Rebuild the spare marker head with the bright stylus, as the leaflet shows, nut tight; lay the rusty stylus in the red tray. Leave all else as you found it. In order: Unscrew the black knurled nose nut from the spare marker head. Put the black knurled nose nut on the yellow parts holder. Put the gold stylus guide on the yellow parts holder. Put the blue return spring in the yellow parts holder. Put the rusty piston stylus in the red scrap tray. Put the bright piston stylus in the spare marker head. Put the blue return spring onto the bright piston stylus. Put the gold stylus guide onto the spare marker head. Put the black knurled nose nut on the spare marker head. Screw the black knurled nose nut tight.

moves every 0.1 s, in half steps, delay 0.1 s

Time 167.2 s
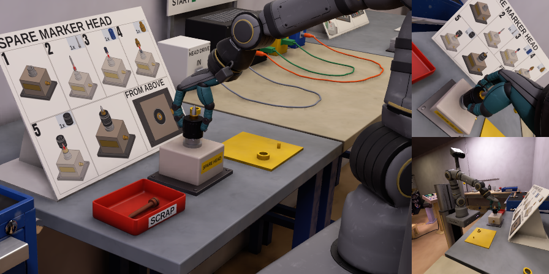C520 R503604549500600500420500559031t512516604i521559606m505560606e584528492

R502502501500606500500
R501500503500612500500
R501500503500620500500
R502500501500624500500
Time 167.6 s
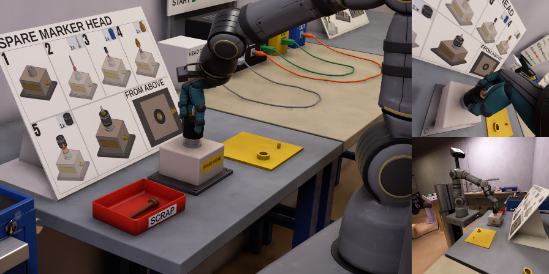C520 R503605549500600499470501595031t512516604i521560605m505560605e575527487

R502500501501626498500
R503500499501628498500t503517497m499490497e388532499
R503500499501628498500
R501500498500628500500
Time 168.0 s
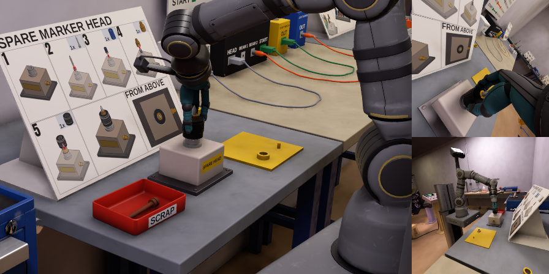C520 R503605549500600500544500590031t513516604i521559605m505560605e558530488

R501500498500626500500
R501500498498626499500
R499500497498618499500
R498500499498584499500
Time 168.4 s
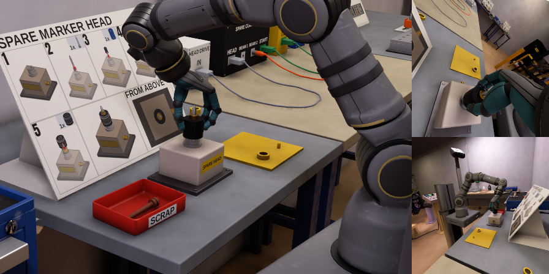C520 R503605549500600501594500534031t513515604i520559605m505559605e540539491

hold
hold
hold
hold
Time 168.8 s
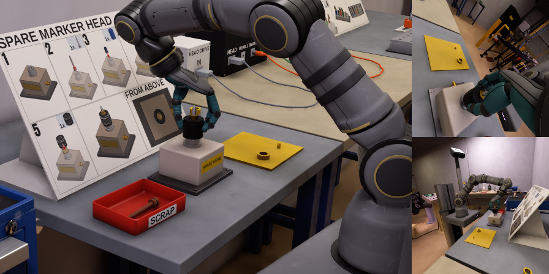C520 R503605549501600501600499498031t513515604i520559605m505559605e535545495

R499500502500500500500
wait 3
R500500500499494502500t501511498i499495499m500495498
R498500499499484502500t500502500i500499500m500499500
R498498499497464501500t500499500i500501500m500501500
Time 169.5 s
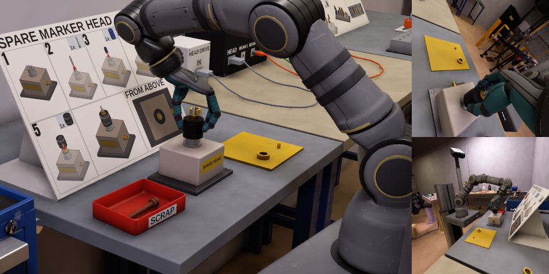C520 R504605549500600501600500499031t513515604i520559605m504559605e535545495

R498498499497442501500t500499500i500502500m500502500
R498496499499414502500t499498500i500502500m500502500
R500496500500392500500t499498500i500502500m500503500
R500496500500378500500t499496500i500507500m500506500
